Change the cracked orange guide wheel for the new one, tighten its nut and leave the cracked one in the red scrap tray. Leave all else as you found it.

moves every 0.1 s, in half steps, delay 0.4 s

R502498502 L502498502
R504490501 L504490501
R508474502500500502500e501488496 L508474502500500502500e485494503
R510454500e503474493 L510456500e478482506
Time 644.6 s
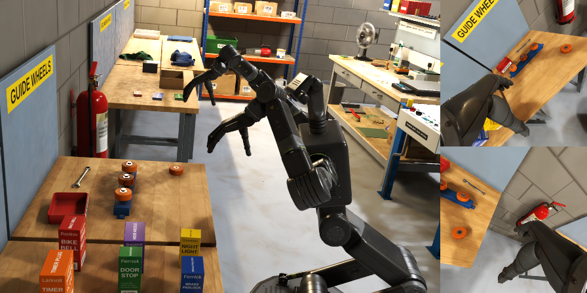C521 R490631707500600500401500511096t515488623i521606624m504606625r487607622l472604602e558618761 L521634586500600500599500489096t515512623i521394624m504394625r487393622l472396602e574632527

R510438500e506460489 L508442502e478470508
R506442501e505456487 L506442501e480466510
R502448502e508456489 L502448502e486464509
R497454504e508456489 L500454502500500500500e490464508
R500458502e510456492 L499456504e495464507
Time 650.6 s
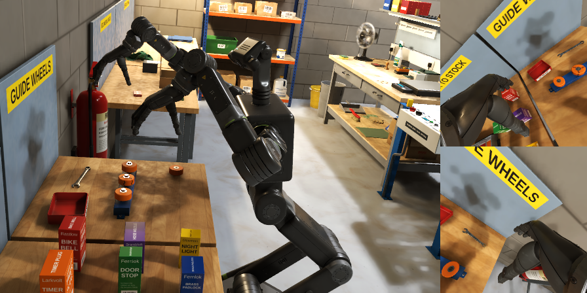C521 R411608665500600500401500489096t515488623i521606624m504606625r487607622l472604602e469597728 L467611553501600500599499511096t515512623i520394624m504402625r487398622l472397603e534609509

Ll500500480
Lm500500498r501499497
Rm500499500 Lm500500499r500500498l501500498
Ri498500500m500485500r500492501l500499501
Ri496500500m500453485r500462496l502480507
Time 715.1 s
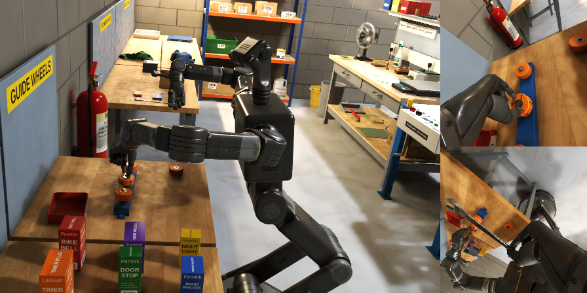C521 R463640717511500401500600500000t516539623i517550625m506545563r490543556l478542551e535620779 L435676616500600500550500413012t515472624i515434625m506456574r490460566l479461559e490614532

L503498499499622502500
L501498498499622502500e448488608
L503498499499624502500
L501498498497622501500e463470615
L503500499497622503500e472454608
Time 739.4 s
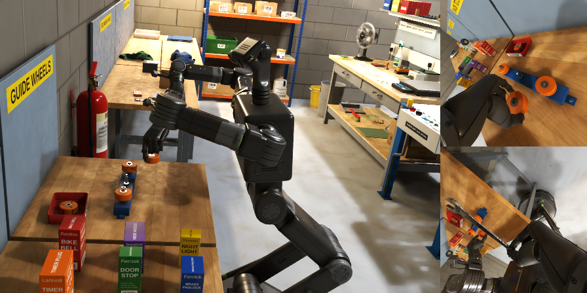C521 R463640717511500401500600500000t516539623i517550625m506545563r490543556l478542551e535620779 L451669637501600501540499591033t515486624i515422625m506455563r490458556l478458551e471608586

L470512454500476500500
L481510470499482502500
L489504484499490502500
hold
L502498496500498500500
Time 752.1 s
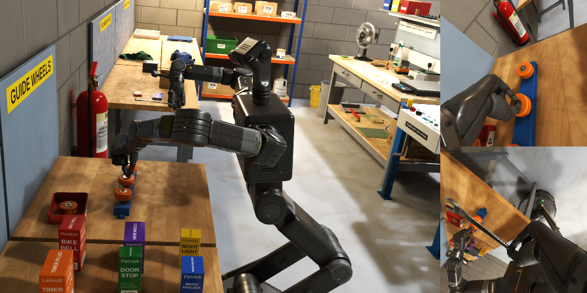C521 R463640717511500401500600500000t516539623i517550625m506545563r490543556l478542551e535621779 L435677617497600501559503419002t516466624i516443625m507455563r490458556l478458551e492601536

L501498498499606502500
L499498497499612502500
L499498497499614502500
L501500498500616500500e443496610
L501500498500616500500
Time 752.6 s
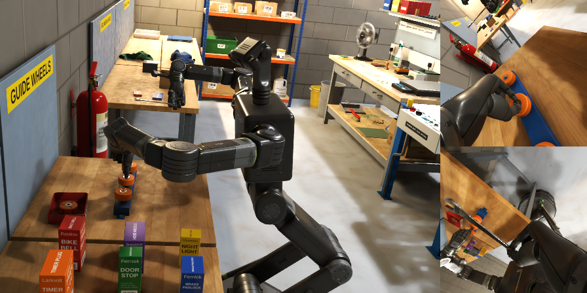C521 R463640717511500401500600500000t516539623i517550625m506545563r490543556l478542551e535620779 L435677617499600502492502400002t516465624i516442625m507455563r490458556l478458551e486626535

L499498497497616501500e460480616
L501498498497616503500e471476610
L501500498497616503500e482454601
L501498498497616503500e491430594
L499498497497614503500e500426579
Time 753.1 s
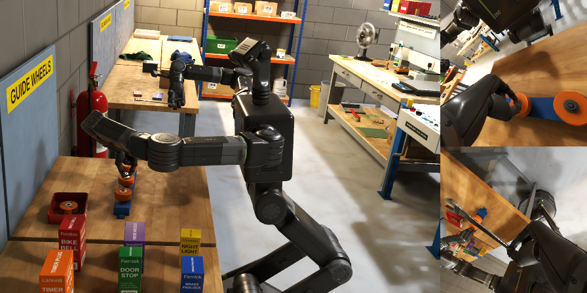C521 R462640717511500401500600500000t516539623i517550625m506545563r490543556l478542551e535621779 L435677616502600504414504449002t517465624i516442625m507455563r490458556l478458551e473629557

L499498497497592503500t497489497i502512496r500499500
L499498497497550501500
L499498497497518501500
hold
hold
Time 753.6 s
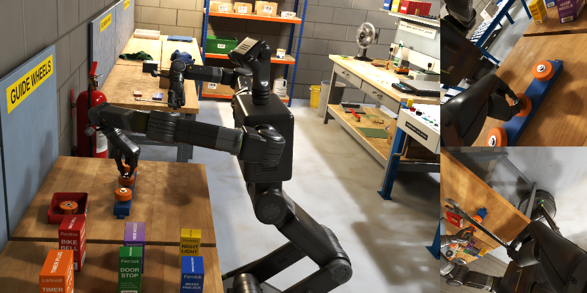C521 R463640717511500401500600500000t516539623i517550625m506545563r490543556l478542551e535621779 L435677616503600502409502541002t517465624i516442625m507455563r490458556l478458551e469618580

hold
hold
hold
hold
L503496499499500506500t499492497i502510497
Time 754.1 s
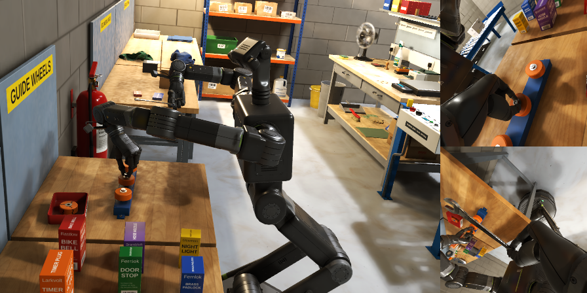C521 R463640717511500401500600500000t516539623i517550625m506545563r490543556l478542551e535621779 L435677616504600501415503553002t516465624i516442626m507455563r490457556l478458551e469616583

L503494499498500510500t500497499i501504499e503480499
L503492499t500501500i500499500
L501492498498494505500t500501500
L501492498499456502500t500502500i499498500
L500496496499412502500t500502500i499498500
L500498496500386500500t500505500i499495499m500500501r500500501l500500501e503516449
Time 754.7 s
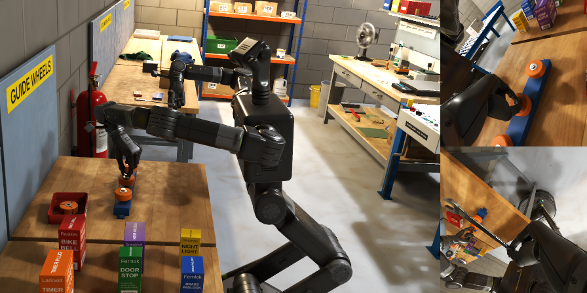C521 R462640717511500401500600500000t516539623i517550625m506545563r490543556l478542551e535621779 L435677616502600501415501553002t516465624i516442626m507455563r490457556l478458551e469615582

L501500494500380500500t499504500i499494499m500502504r500503503l500502504
L502498496500380500500m500503506r500502506l500501503
L503496497502380501500t499502500i500498500m500501505r500500505l500501504
L503496499502378501500i500501500m500500503r500500503
L503496497502378501500m500500502r500500502l501502504e546482389
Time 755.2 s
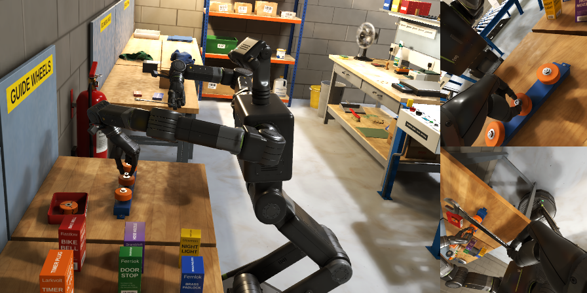C521 R462640717511500401500600500000t516539623i517550625m506545563r490543556l478542551e535621779 L435676617500600500400500509007t516468624i515438626m507455563r490457556l478458551e470616577

L503498499502380501500m500500502r500500502
L503498499501380503500m500500502r500500502l501501503e558456412
L503500499501380503500m499500502r500500502e558438434
L503498499501380503500m499500502l500500502
L504496500502388501500m500500502r500501501l500500501e547382507
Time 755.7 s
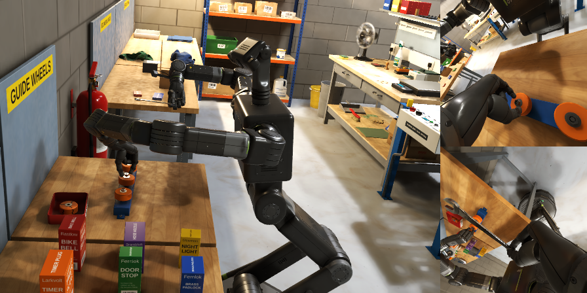C521 R463640717511500401500600500000t516539623i517550625m506545563r490543556l478542551e535621779 L435676616500600500440500420012t515472624i515434625m507457569r490459562l478460556e476616553

L505500502502396501500m500500502r500501501
L502498496499416502500e531358599
L502494496499440502500m500499502e523402582
L502498495502460501500e511456544
L503498497502468501500e506482522
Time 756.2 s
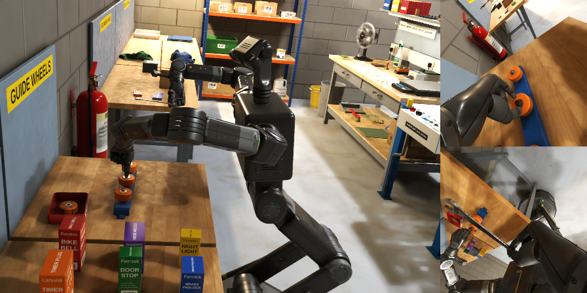C521 R463640717511500401500600500000t516539623i517550625m506545563r490543556l478542551e535620779 L435676617500600500535499406011t515472624i515434625m506457572r490459565l479461560e489598540

L502498496500470500500e503486519
L503498499500468500500e500492515
L500496500500468500500
L500498500500466500500e492516488
L501498498500446500500e483536475
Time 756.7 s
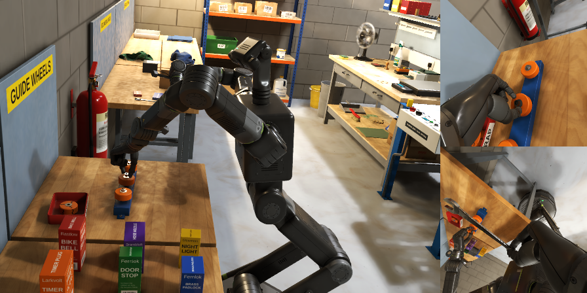C521 R463640717511500401500600500000t516539623i517549625m506545563r490543556l478542551e535621779 L435676616500600500576500435012t515472624i515434625m507457574r490460566l479461560e494578555

L501500498502420501500e473540488
L499498497502398501500e458546510
L500498500502388501500
L500498500500382500500e452526575
L502498501500380500500e446548568
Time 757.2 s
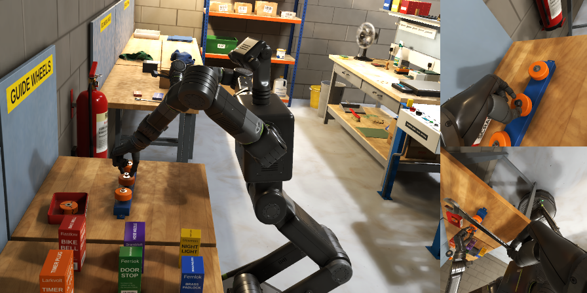C521 R463640717511500401500600500000t516539623i517549625m506545563r490543556l478542551e535621779 L435676616500600499592499461012t515472624i515434625m507457574r490460566l479461560e493580554

L503500499500378500500e440578557
L504502495501378498500
L504502495499378497500
L503500499499380497500e477526577
L504498502501404498500
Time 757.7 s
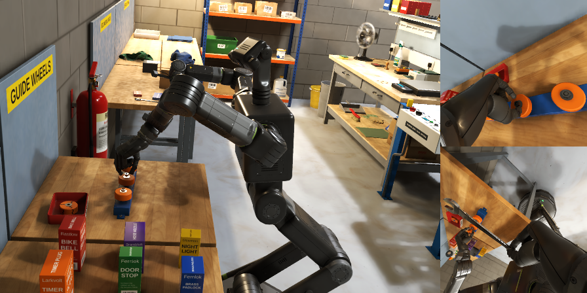C521 R463640717511500401500600500000t516539623i517549625m506545563r490543556l478542551e535621779 L435675617499600501587500550012t515472624i515434625m507457574r490460566l479461560e482589564

L502498501500448500500
L503498497
L503498497500498500500
L503498497
Lt500497500i500502500
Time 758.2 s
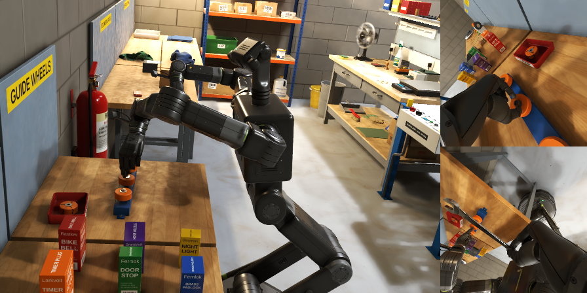C521 R462640717511500401500600500000t516539623i517549625m506545563r490543556l478542551e535621779 L435676617500600500507500600012t515472624i515434625m507457574r490460566l479461560e474600579

L501500498t500495500i500504500
hold
L501502498t500496500i501504500
Lt500496500i501504500
L502502496500498500500t500496500i501504500
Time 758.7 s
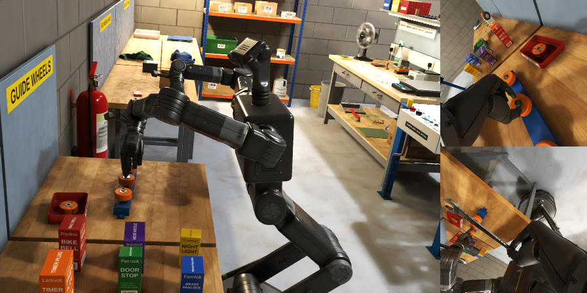C521 R463640717511500401500600500000t516539623i517549625m506545563r490543556l478542551e535621779 L435676616500600500499500600011t515472624i515435625m507457574r490460566l479461560e473601579

Lt500496500i500504500
L503500497t500497499i500502499
L503500499500508500500t501493498i501506498m500500498r500500499l500500498
L503500499500546500500t501488496i501510496m500500497r500500497l501500497
L502500496500588500500e517468462
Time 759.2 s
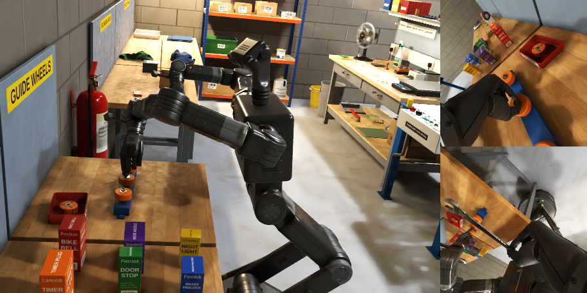C521 R463640717511500401500600500000t516539623i517549625m506545563r490543556l478542551e535621779 L435676616500600500499500600003t515466625i516440626m507456574r490460566l479461560e473602579

L502498496502612501500i502511496m500500497r500500497l501499497
L502498496500620500500i502510497m500500497r500500497
L502498496500620500500t501488496m500500497l500500498e530484413
L501498498500620500500m500500497r500500497l500500498
L501498498502620501500e541500398
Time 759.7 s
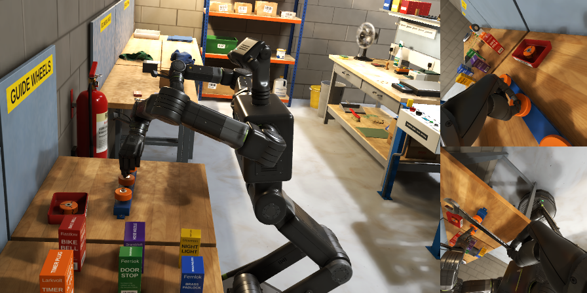C521 R462640717511500401500600500000t516539623i517549625m506545563r490543556l478542551e535621779 L435677616500600500526500597001t515465624i516441625m507456572r490460563l479461557e474599576

L501498498502620501500t500489496m500500497r500499497l500499498
L502498496501616503500e545514408
L502498496502612501500m500500497l500499498e542506429
L502498496502598501500m500500497r499499498
L499498497502582501500
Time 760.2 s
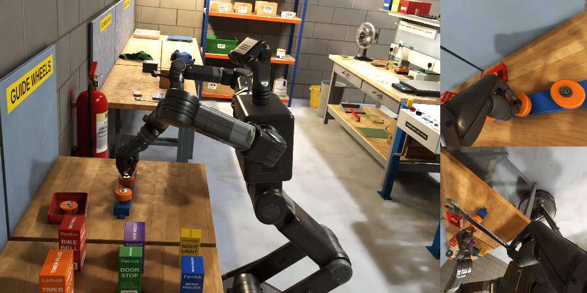C521 R463640717511500401500600500000t516539623i517549625m506545563r490543556l478542551e535621779 L435677616501600500596499529001t516465624i516441625m507456568r490460559l479460554e482596555

L499498497502570501500
L499498497502566501500t500490497i501512496m500499499r500498499l500499499e501546472
Re500502500 L498498499502568501500e495580467
Rt503530486i506471484 L499498497500570500500e489602469
L499498497500572500500e482608486
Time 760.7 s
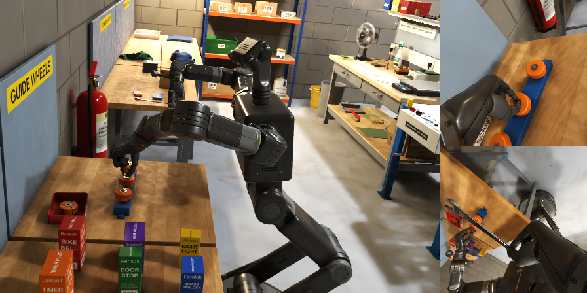C521 R463640717511500401500600500000t516539623i517549625m506545563r490543556l478542551e535621779 L435677616500600500584499445000t516464624i516441625m507456564r490459557l478459552e491598539

L499498497499584502500e473610508
L500498496499602502500
L502498496500616500500
L501498498500620500500
L501498498500622500500e441514599
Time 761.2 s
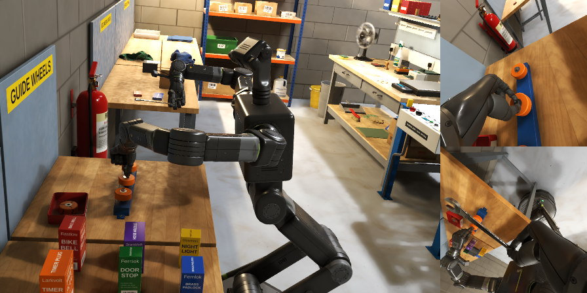C521 R463640717511500401500600500000t516539623i517550625m506545563r490543556l478542551e535621779 L435677616501600500541500409001t516465624i516442625m507455563r490457556l478458551e489616533

L501498498500622500500e445492611
L501498498499622502500
L501498498497622501500e463482615
L503498499497624501500e467472614
L500498500497624503500e481448603
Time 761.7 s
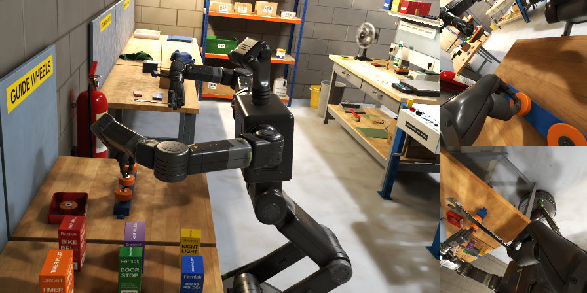C521 R462640717511500401500600500000t516540623i517550625m506545563r490543556l478542551e535621779 L435677616500600501452501412001t516464624i516441625m507455563r490457556l478458551e478630547

L501496498497622503500e492436588
L501496498497620503500e499436572
L501496498495590502500
L501498498496546500500
L502498496497514501500
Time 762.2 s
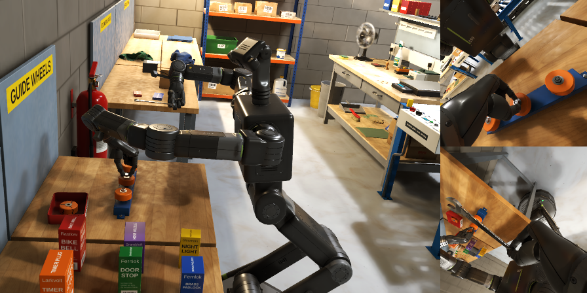C521 R462640717511500401500600500000t516540624i517550625m506545563r490543556l478542551e535621779 L435677616500600502400501495001t516464624i516441625m507455563r490457556l478458551e469625572

Lt498489497
hold
Lt499493498i501507498
L503496499t501498499i500502499
L503494499t502501500i500499500
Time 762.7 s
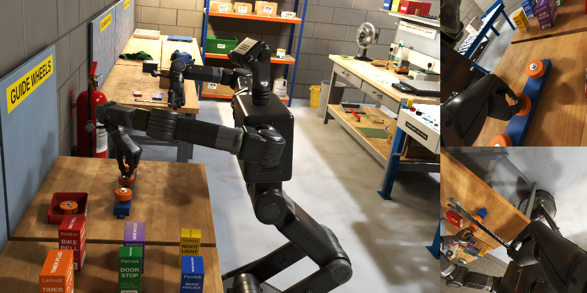C521 R462640717511500401500600500000t516540624i517550625m506545563r490543556l478542551e535621779 L435677616501600501415501552001t516465624i516441625m507455563r490457556l478458551e469617581

L503492499t501501500i500498500e502490505
L501492498499486502500t501502500i500498500e500494504
L501494498499446502500t500502500i499498500e500506491
L502500496500404500500t500505500i499496500m500500502r500501502l500501501
L502500496502384501500m500503504r500503503l501503503e502512446
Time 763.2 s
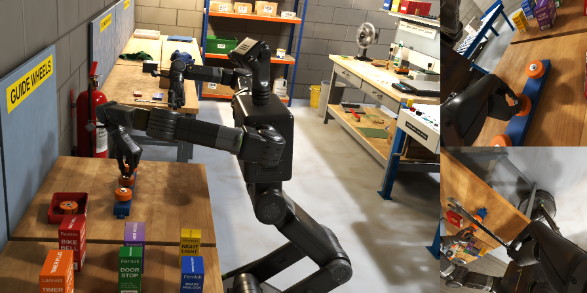C521 R463640717511500401500600500000t516540624i517550625m506545563r490543556l478542551e535621779 L435677616501600500415500553003t515466624i516441625m507455563r490457556l478458551e469616581

L502500496502380501500i500497500m500500505r500502506l500501504
L503496497502378501500t499502500m500502506r500501504l500501503e519494406
L503496497503378499500m499498505r500500503l501501506
L503496499503378499500m499500506r500500502
L503498499502380501500r500500502
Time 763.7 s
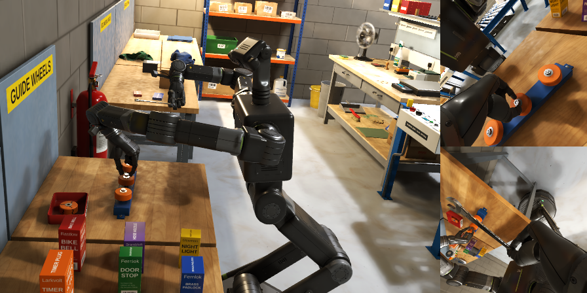C521 R462640717511500401500600500000t516540624i517550625m506545563r490543556l478542551e535621779 L435676616500600500400500503009t516470625i515436625m507456564r490458557l478459552e470618575

L503496499502378501500r500500502
L503496499502380501500r500500502e557464414
L503496499502384501500m500500501r500500502
L503498499501390503500r500500502e549420467
L504496500501400503500
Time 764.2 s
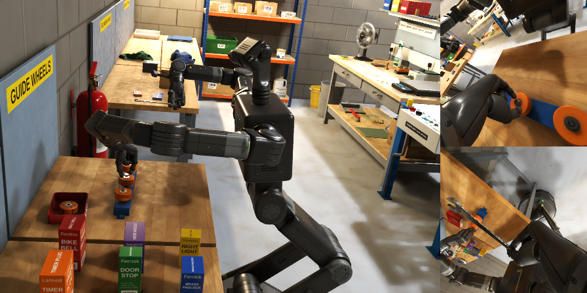C521 R463640717511500401500600500000t516540624i517550625m506545563r490543556l478542551e535621779 L435676616500600499445500416012t515472625i515435625m506456573r490459563l479461559e477617551

L504496502502410501500e531368549
L504498502502420501500
L501498498502436501500e521378601
L502496496500454500500e513432569
L502498495501466498500e507470534
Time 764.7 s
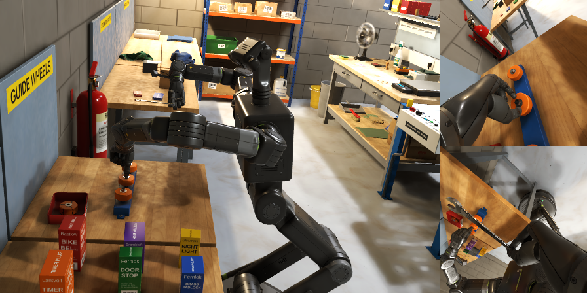C521 R463640717511500401500600500000t516540624i517550625m506545563r490543556l478542551e535621779 L435676616500600499537499407012t515472625i515435625m506457574r490460565l479461559e490601538

L501498494500468500500e504484521
L501500498500468500500e499494513
L501498503502468501500
L501496503502466501500e493516486
L501498498500452500500e483536473
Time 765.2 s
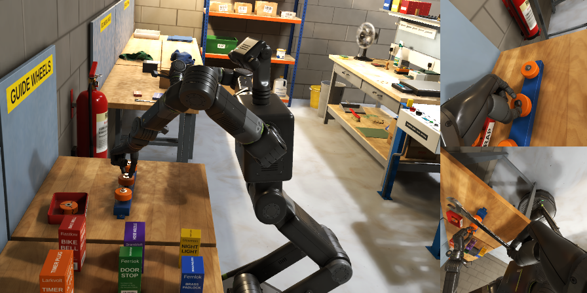C521 R463640717511500401500600500000t516540624i517550625m506545563r490543556l478542551e535621779 L435676616500600500577500436012t515472625i515435625m506457574r490460566l479461559e494578555

L499500497500424500500e468554477
L499498497500398500500e453564497
L501498498500386500500
L503498499500380500500
L502498501500378500500e451528588
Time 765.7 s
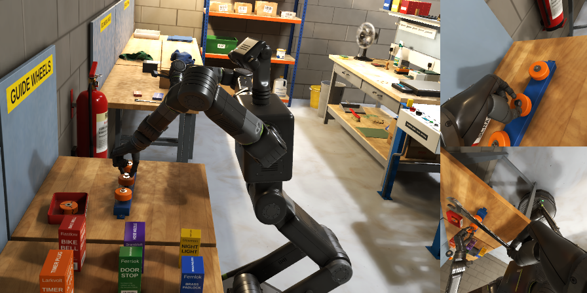C521 R463640717511500401500600500000t516540624i517550625m506545563r490543556l478542551e535621779 L435676616500600500592500461012t515472625i515435625m506457574r490460566l479461559e493580554

L502500501500378500500e447554575
L503500497499378497500
L504500495499378497500
L503498497498378499500e475528581
L503500499500396500500
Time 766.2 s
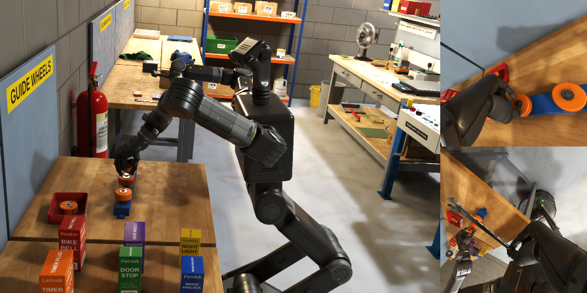C521 R463640717511500401500600500000t516540624i517550625m506545563r490543556l478542551e535621779 L435676616500600501586500551012t515472625i515435625m506457574r490460566l479461559e482590563

L502498501500438500500
hold
hold
hold
L501500498500504500500t500498500i500502500
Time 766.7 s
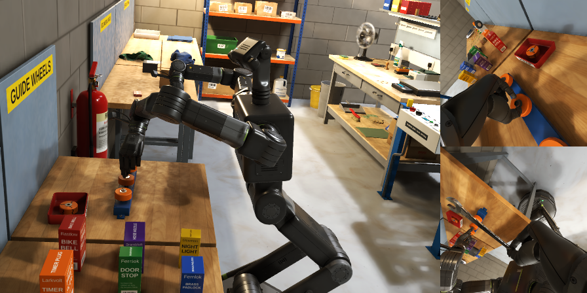C521 R463640717511500401500600500000t516540624i517550625m506545563r490543556l478542551e535621779 L435676616500600500504500600012t515472625i515435625m506457574r490460566l479461559e474600579

L501500498499506502500t500494500i500505500
L503502499499506502500i500505500
L503500499500506500500t500495500i500506500
L501500498500508500500t500495500i501506500
L501500498500508500500t500495500i501506500
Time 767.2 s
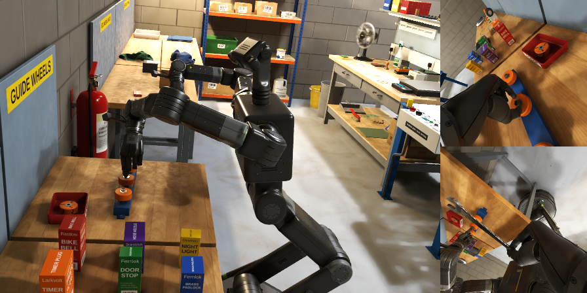C521 R463640717511500401500600500000t516540624i517550625m506545563r490543556l478542551e535621779 L435676616500600500495500600011t515472625i515435626m506457574r490460566l479461559e473601580

Lt500497499i500503499
L503500499500508500500t501493497i501507497m500500498r500500499l500499499
L503502499500544500500t501489495i502511495m500500497r500500497l500500497e508482486
L502500496500588500500l501500497
L503498497500614500500t501489497i502512496m500500497r500500497l501500497e518482429
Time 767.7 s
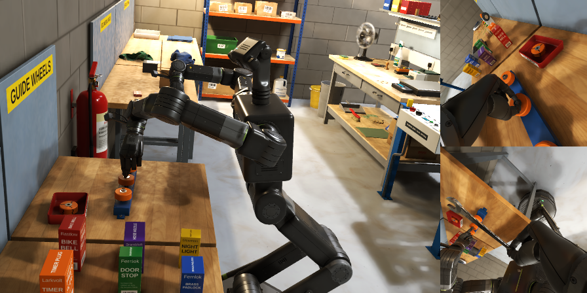C521 R463640717511500401500600500000t516540624i517550625m506545563r490543556l478542551e535621779 L435677616500600500501500600002t515466625i516441626m506457574r490460566l479461559e473601580

L502498496500620500500m500500497r500500497l501499497
L501498498502618501500t501488497i501510497m500500497
L501498498500618500500m500500497r500500497l500500498
L503498499500618500500m500500497r500500497l500500498e539508395
L502498496500618500500e544514399
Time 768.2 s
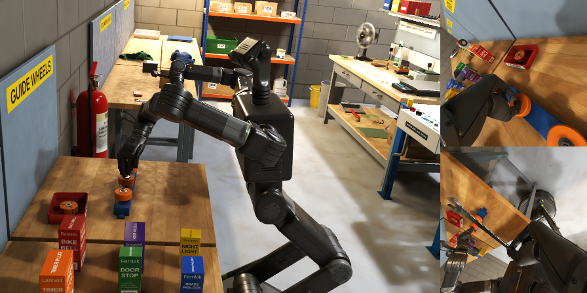C521 R463640717511500401500600500000t516540624i517550625m506545563r490543556l478542551e535621779 L435677616500600499548500588001t515465624i516442625m506456571r490460563l479461556e476597572

L502498496502614501500i502511496m500500497r500499498l500499498
L502500496502608501500e541516426
L502500496500594500500
L501500498500580500500i502512496m500499498r499499499l500499499
L499500497501572498500
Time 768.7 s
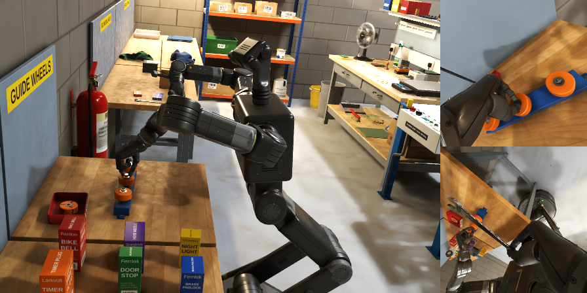C521 R463640717511500401500600500000t516540624i517550625m506545563r490543556l478542551e535621779 L435677617500600499600500507001t516465624i516442626m506456567r490460558l479460553e484598548

L499498497503570499500e501552472
L499498497502572501500t500490497m500500499r500499499e497582468
L499498497502572501500e488604477
L499498497500576500500e480608496
L499498497500588500500e470608519
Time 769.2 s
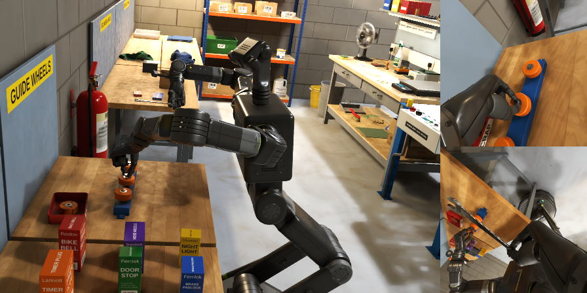C521 R463640717511500401500600500000t516540624i517550625m506545563r490543556l478542551e535621779 L435677616500600499576499435001t516464624i516441625m506455564r490458557l479459551e491602537

L502498496499604502500
L502500496499614502500
L501500498499620502500
L501500498498622499500e442506603
L501500498498622499500e447488612
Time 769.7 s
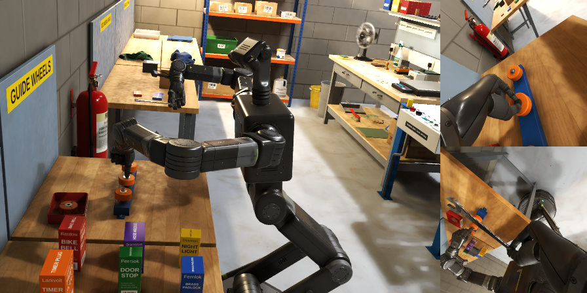C521 R463640717511500401500600500000t516540624i517550625m506545563r490543556l478542551e535621779 L435677616500600500522500403002t516465624i516442625m506455563r490458556l478459551e487625533

L501500498497622501500
L501500498497622501500e466474612
L501500498497620501500t498489496r500499500e475450607
L501500498497622503500e483440598
L501498498497620503500e492438584
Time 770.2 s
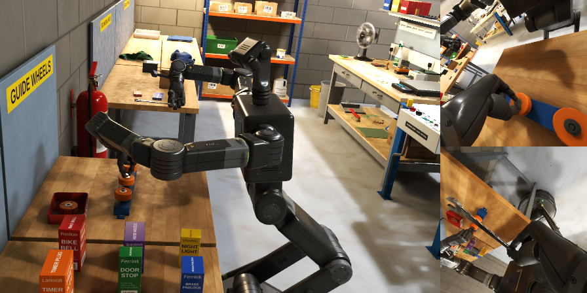C521 R463640717511500401500600500000t516540624i517550625m506545563r490543556l478542551e535621779 L435677616500600501432501427001t516465624i516441626m506455563r490458556l478459551e475631553

L502498496497616503500e498442565
L500498496497582501500
hold
hold
hold
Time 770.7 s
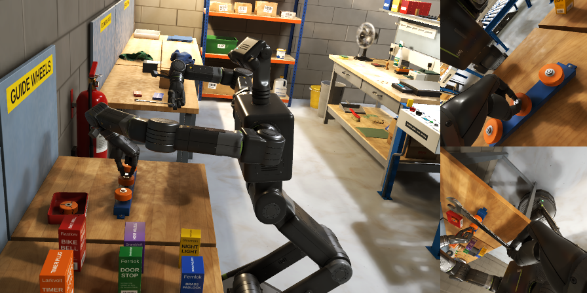C521 R463640717511500401500600500000t516540624i517550625m506545563r490543556l478542551e535621779 L435677617500600501402500519001t516465624i516442625m506455563r490457556l478459551e469621576

L501498498
hold
hold
L501498498499500502500t500494498i501507498
L501496498t500499500i500501500
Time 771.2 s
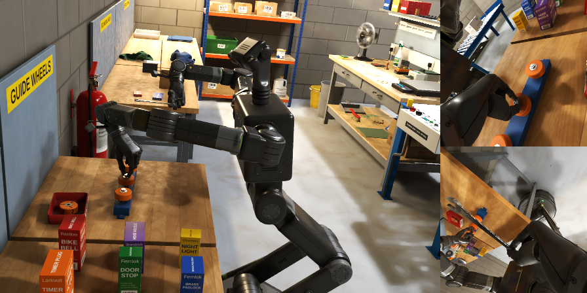C521 R463640717511500401500600500000t516540624i517550625m506545563r490543556l478542551e535621779 L435677616501600501415500552001t515465624i516442625m506455563r490457556l478459551e469617581

L501494498t500501500i500499500
L503494499500494500500t500502500i500499500e503490503
L503494499500456500500t500502500i500498500e501502494
L503496499501412503500t500503500
L502498496502384501500t500505500i499494499m500500502r500501502l500501502e504512445
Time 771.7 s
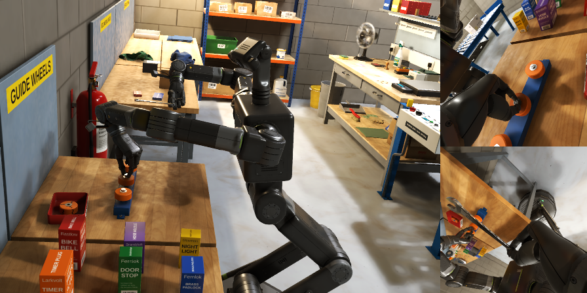C521 R463640717511500401500600500000t516540624i517550625m506545563r490543556l478542551e535621779 L435677616500600500415500552002t515465624i516441626m506455563r490457556l478459551e469617581

L502498496502380501500i499496499m500500504r500502506l500502505
L502498496501378498500m500501504r500501504e518496414
L503498497501378498500i500499500m500501507r500503504
L503498499502378501500m500500505r500502504l501501503
L503498499502380501500m500499504
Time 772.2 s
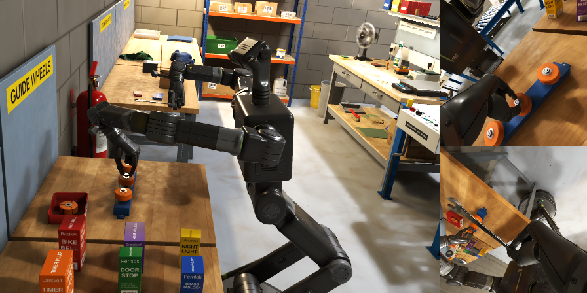C521 R462640717511500401500600500000t516540624i517550625m506545563r490543556l478542551e535621779 L435676617499600500400499508008t515469624i515437626m506455563r490457557l478459551e469618576

L503496499502378501500m500500502l501501502
L503496499502380501500m500500502r500500502l500500502
L503496499501382503500r500499501e557448431
Re498494499 L504498500501386503500m500500502r500499501
Rt502530485 L504496500503398503500
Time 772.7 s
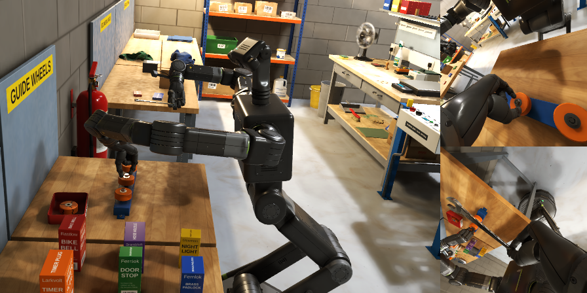C521 R463640717511500401500600500000t516540624i517550625m506545563r490543556l478542551e535621779 L435677616500600499442499419012t515472624i515434625m506456571r490461564l479461557e477616552

L504496502502408501500e533380534
L504500502502416501500
L503498499502434501500
L502496496502452501500e516416577
L502498495500464500500e506464540
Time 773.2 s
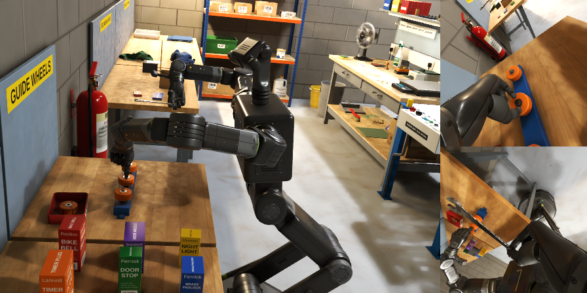C521 R463640717511500401500600500000t516540623i517550625m506545563r490543556l478542551e535620779 L435676616500600499534499406012t515472624i515434625m507456573r490460566l479461559e489602538

L502498496500466500500e502484521
L501498498500468500500
L500498500502468501500e496506498
L500498500502468501500e492520483
L501498498500456500500e486536472
